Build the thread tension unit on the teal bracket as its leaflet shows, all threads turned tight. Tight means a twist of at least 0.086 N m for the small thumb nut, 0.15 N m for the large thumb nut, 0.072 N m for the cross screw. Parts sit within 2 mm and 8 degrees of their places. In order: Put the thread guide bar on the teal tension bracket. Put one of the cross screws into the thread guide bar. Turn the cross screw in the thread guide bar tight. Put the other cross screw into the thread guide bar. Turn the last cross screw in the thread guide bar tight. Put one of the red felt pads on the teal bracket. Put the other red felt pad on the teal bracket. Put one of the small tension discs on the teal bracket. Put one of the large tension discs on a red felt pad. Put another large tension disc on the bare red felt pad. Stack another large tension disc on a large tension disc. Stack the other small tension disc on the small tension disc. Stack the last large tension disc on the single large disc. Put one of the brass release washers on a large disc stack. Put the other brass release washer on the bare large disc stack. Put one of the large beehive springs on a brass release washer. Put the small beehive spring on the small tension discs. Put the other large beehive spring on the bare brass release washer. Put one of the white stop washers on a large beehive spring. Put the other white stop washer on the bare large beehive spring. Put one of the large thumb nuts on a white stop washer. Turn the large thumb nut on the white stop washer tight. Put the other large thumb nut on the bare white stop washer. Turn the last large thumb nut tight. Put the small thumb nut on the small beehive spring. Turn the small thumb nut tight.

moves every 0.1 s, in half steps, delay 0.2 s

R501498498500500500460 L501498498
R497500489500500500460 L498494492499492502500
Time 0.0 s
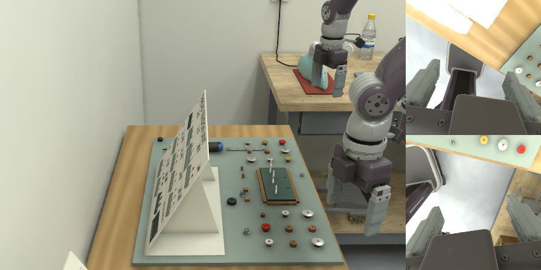C526 R594627590500600500461500592094e612517548 L568627432501600500461500592094e616520427

R490502475500500500460 L493486481500478504500
R479504454500500500474 L484472465499460509500
R468506433 L476460448500442512500
R459508418 L471452436501428514500
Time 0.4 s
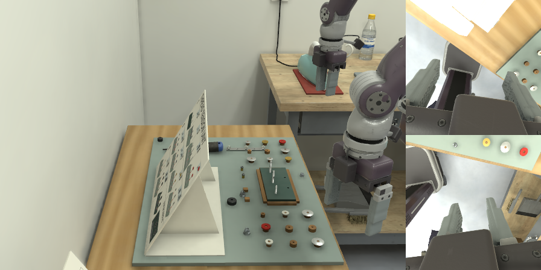C526 R592627587500600500461500592028e612517547 L567625430499600500451499587094e617519426

R457510410 L467450431501420517500
R455510409 L466446430505418519500
R453512408 L466444430506418520500
R452512407 L466444430508418521500
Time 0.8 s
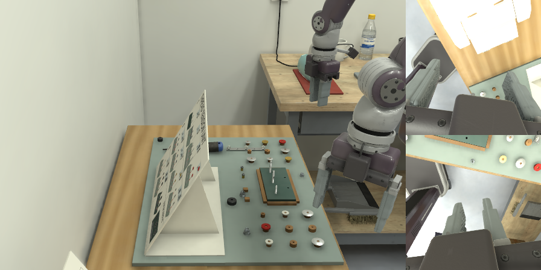C526 R583630570501600500461500592028e607515539 L560615416488599497413491549094e621516420

R454512406 L467446428511418521500
R454510406 L467446428512420522500
R453510405 L467444428516420524500
R454510406 L468444429519420523500
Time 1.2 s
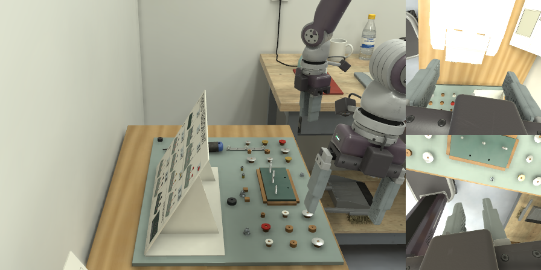C526 R572633550501600501461500592028e601515531 L552603401477597494404476489094e625513415

R454512406 L468444429520420524500
R454512406 L467444428522422525500
R454512406 L467444431525424525500
R453510405 L468446433527428526500
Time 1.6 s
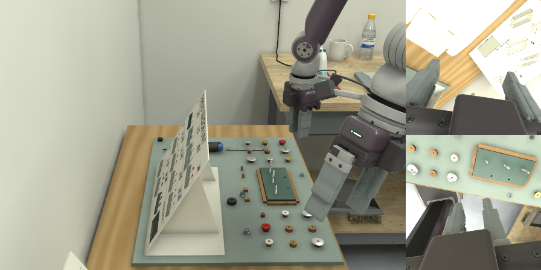C526 R562635531501600501461500592028e594516521 L544592386465593490432468434094e626513410

R453510405 L470450437527434526500
R454510406 L479460450522446521500
R454512406 L486470466515462514500
R452512407498498503500 L493484481506480509500
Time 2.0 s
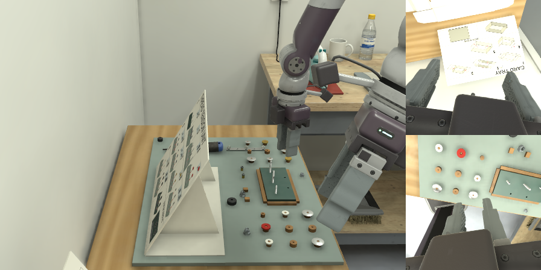C526 R551638511501600501461499592028e587520511 L537581372455589488480477405094e626514405

R452510410
R456510412 L503496499
R460510417 L503496502500500500500
R466508432497500501500
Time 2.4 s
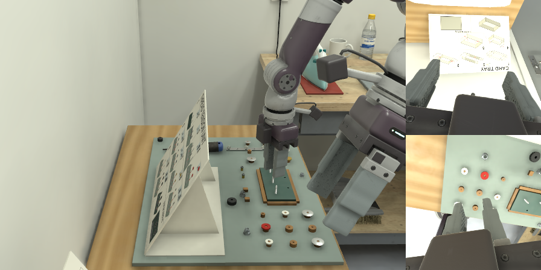C526 R541641492500600501460499592028e580525500 L535578369453587486494481402094e625515403

R476504455
R487502476
R496500491
hold
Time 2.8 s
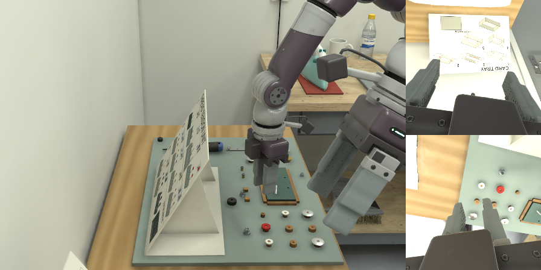C526 R534643480500600501460500592028e576530492 L535578369453587486494481402094e625514404

hold
L503500499
hold
hold
R503496502 L504498500
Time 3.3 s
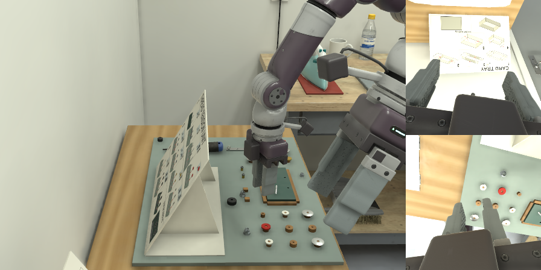C526 R534643479500600500460500592028e576531491 L535578369453587486494481402094e625515403

hold
hold
hold
hold
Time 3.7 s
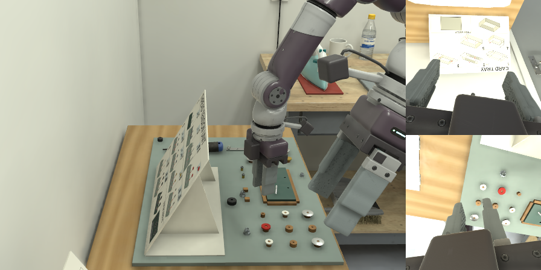C526 R534642479500600500460500592028e576530491 L535578369453587486494481402094e626514403

B500497498
B499489493
B499478486
B498468478
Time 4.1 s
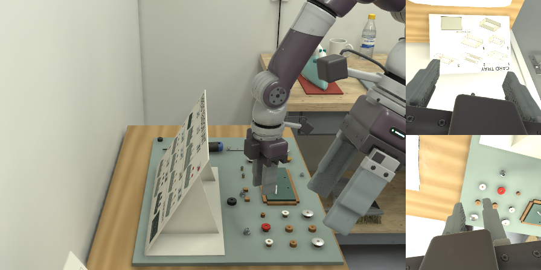C526 R534642480500600500461500592028e576530492 L535578370453587487494482402094e625514404

B497458472
B496449466
B495442462
B494437458
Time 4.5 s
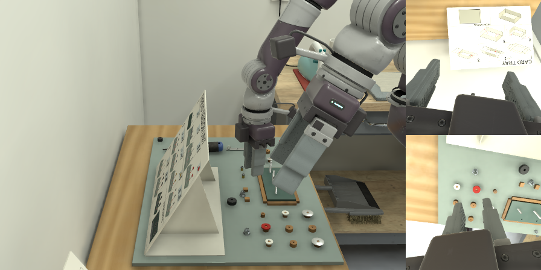C526 R530642503500600500467500594028e573530509 L523578393452587490487481403094e617514419

B494434456
B494432455
B494432455
B494435456
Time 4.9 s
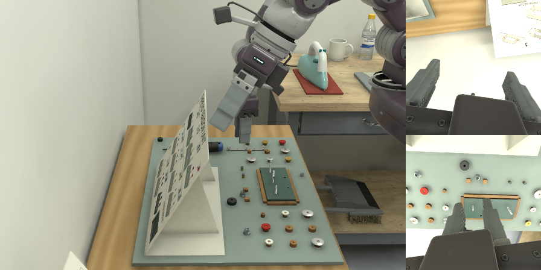C526 R527642546500600500479500598028e570530545 L506578438451587496475481405094e603514450

B495439458
B496443462
B496451468
R501498494 B497460474
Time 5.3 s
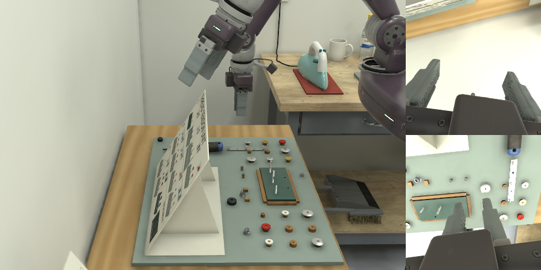C526 R530642594500600500493500600028e574530591 L494578490451587503461481410094e591514492

B498470479
B499481487
B499491494
hold
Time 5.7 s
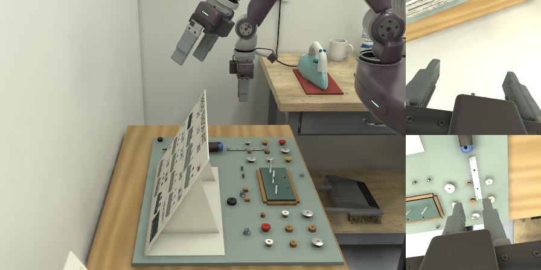C526 R533643615500600500499500600028e576530607 L492578513451587506456481412094e588514507

hold
hold
hold
hold
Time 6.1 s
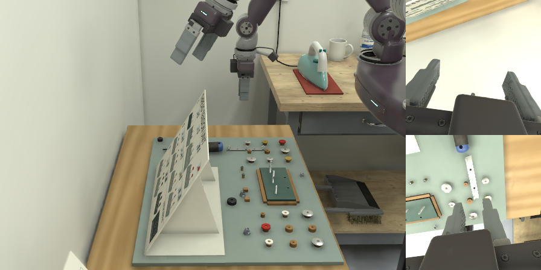C526 R534642615500600500500500600028e577530610 L491578513451587506456481412094e588514510

hold
hold
hold
R506498494 L510508499494512499460
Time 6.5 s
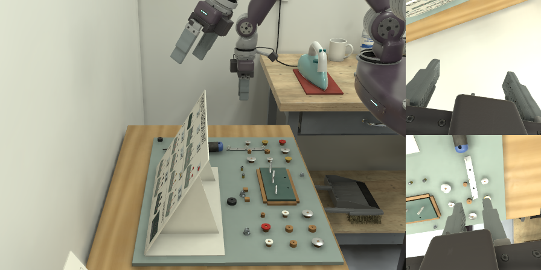C526 R534643616500600500500500600028e577530610 L491578514451587506456481412094e588514510

R509500489 L519522500486526496460
L528536501476542493460
L538548500469558490462
L545558499465568488500
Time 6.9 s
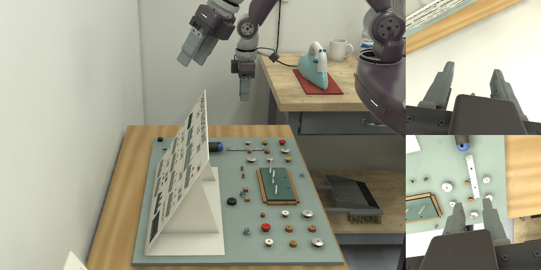C526 R535643614500600500500500600028e577530610 L494582514453588506444476420054e588514510

L548564499465574488500
L548564499468578487500
L549564500469578486500
L549564500471580487500
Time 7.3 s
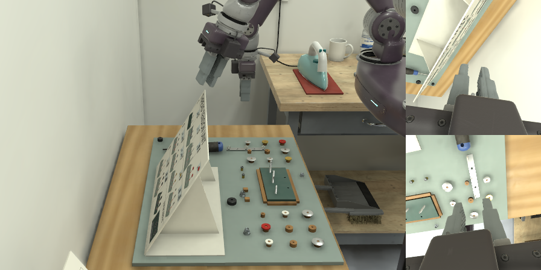C526 R535643614500600500500500600028e577530610 L503595514463593505412467466017e588514510

L548562502473580486500
R503498499 L549562500476580485500
L548562499479582485500
L548562499482582484500
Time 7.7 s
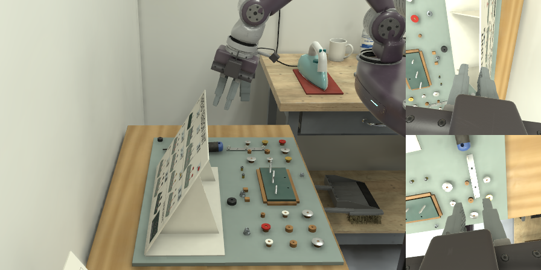C526 R535643614500600500500500600028e577530610 L512608514475597503407475528017e587516511

L548562502483582485500
L548562502486582484500
L547562500489582484500
L545558499491578485500
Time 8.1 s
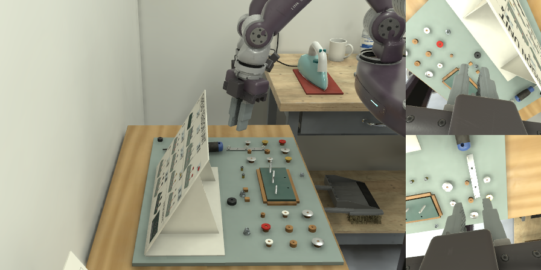C526 R535643614500600500500500600028e577530610 L522622514487599502439491579017e584520511

L540552499494570487500
L531536500496552491500
L522524499499534494500
L512510500499516497500
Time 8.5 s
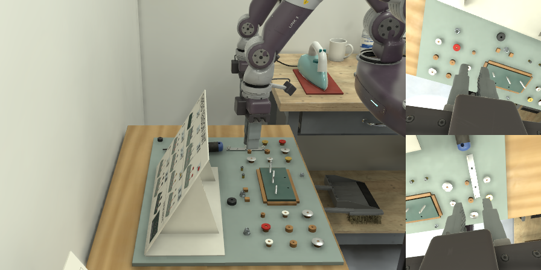C526 R535643614500600500500500600028e577530610 L531635514498600500489499599017e579524512

L506502499
hold
L501498498500500500500
hold
hold
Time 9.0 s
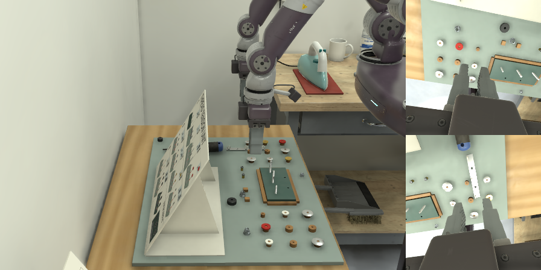C526 R535643614500600500500500600028e577530610 L533637514500600500500500600017e578526512

R503504499e498508499 L503504499e497506501
R503516499e498520499 L503516499e497518501
R501530498e498532499 L502530501e497532501
R500540500e496542500 L502542501e496542500
R500546500e493546500 L503548499e493546500
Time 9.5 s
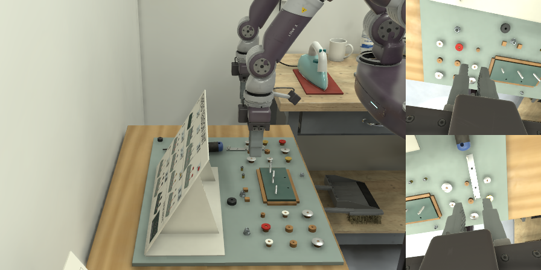C526 R535645614500600500500500600028e577532610 L533640514500600500500500600017e577528512

R502540501e497542501 L503540499e496540500
R503536499e498538499 L503534499e498538499
R503532499e498536499 L503532499e500538500
R503536499e497540501 L503536499e497540501
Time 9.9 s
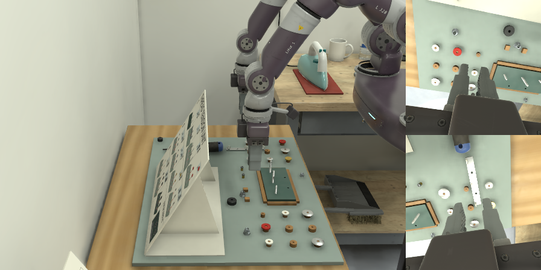C526 R534655614500600500500500600028e577541610 L533649514500600500500500600017e576536512

R503534499e500538500 L500534500e498538499
R503534499e500538500 L500534500e497538501
R503534499e498538499 L503534499e498538499
R502534501e497538501 L503534499e500538500
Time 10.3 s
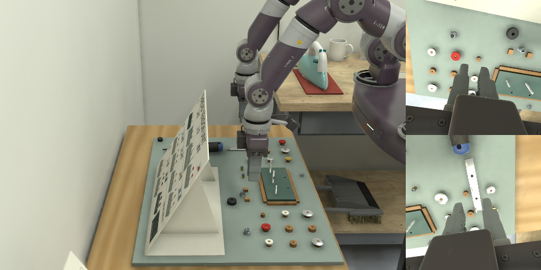C526 R535663614500600500500500600028e577549610 L533657514500600500500500600017e577544512

R503536499e497538501 L503534499e500538500
R503534499e500538500 L502532501e500538500
R503534499e500538500 L502534501e497538501
R502532501e500538500 L503534499e497538501
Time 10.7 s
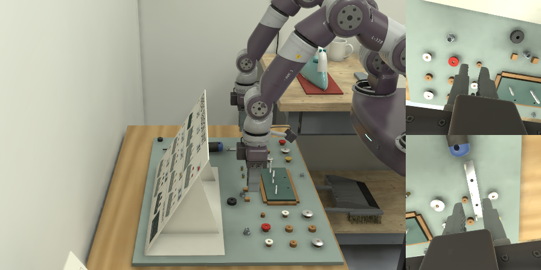C526 R535671614500600500500500600028e576556610 L533665514500600500500500600017e577552512

R500534500e498536499 L503534499e498538499
R501534498e498538499 L501534498e498538499
R503528499e501534498 L500528500e500534500
R502516501e504524500 L503518499e504526500
